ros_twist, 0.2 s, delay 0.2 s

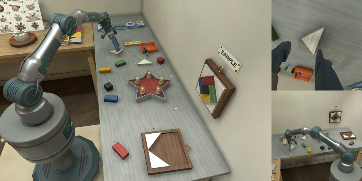R 474 644 58, 35 4 -94, -15 99 -1, 73. Base. Camera 526 -620 822, 6 70 -72, 100 -8 0

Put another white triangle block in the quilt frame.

twist: {linear: {x: -0.005, y: -0.004, z: -0.047}, angular: {x: -0.01, y: 0.01, z: -0.04}}
gripper: {position: 0.073}
cmd_vel: {linear: {x: 0.000, y: 0.000}, angular: {z: 0.00}}
